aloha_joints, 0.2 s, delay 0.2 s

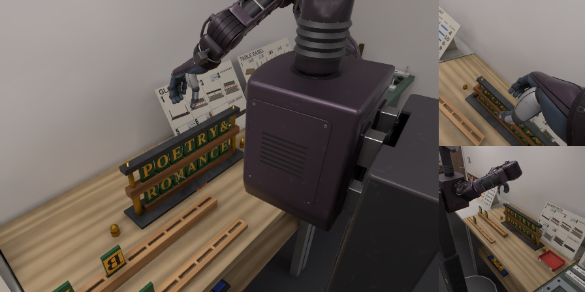R joints 130 49 -119 144 67 -63 100, 392 -87 389, -1 15 -99, 100 7 0, 40, tips 13 13 104, 18 66 105, 3 66 105, -10 66 102, -23 68 92. Torso joints 854. Base. Camera -86 394 729, 50 -65 -58, -80 -60 -1
[2.264, 0.855, -2.078, 2.505, 1.177, -1.107, 1.741, 0.50, 0.013, 0.013, 0.104, 0.018, 0.066, 0.105, 0.003, 0.066, 0.105, -0.010, 0.066, 0.102, -0.023, 0.068, 0.092, 0.854, 0.000, 0.000, 0.000]

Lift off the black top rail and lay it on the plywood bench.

[2.091, 1.111, -2.173, 2.355, 1.011, -0.970, 1.479, 0.50, 0.013, 0.013, 0.105, 0.018, 0.066, 0.105, 0.003, 0.066, 0.105, -0.010, 0.066, 0.102, -0.023, 0.068, 0.092, 0.854, 0.000, 0.000, 0.000]
